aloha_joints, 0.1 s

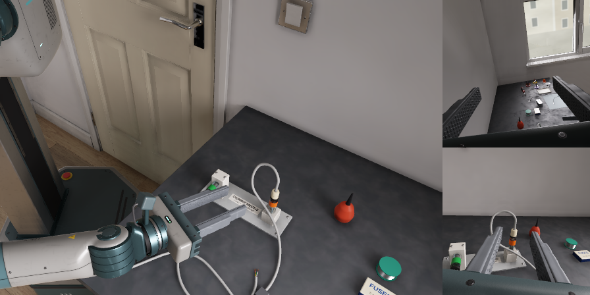R joints -14 63 9 104 -49 27 110, 606 -465 953, 82 55 -18, 56 -83 1, 50. L joints 161 11 -126 143 16 -58 -29, 487 -100 1339, 77 -63 -7, -63 -78 0, 128. Torso joints 690. Camera 555 -940 1575, 4 71 -70, 100 -2 3
[2.813, 0.185, -2.199, 2.495, 0.272, -1.009, -0.514, 1.00, -0.247, 1.108, 0.153, 1.812, -0.853, 0.469, 1.912, 0.39, 0.690]

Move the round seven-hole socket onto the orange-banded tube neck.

done
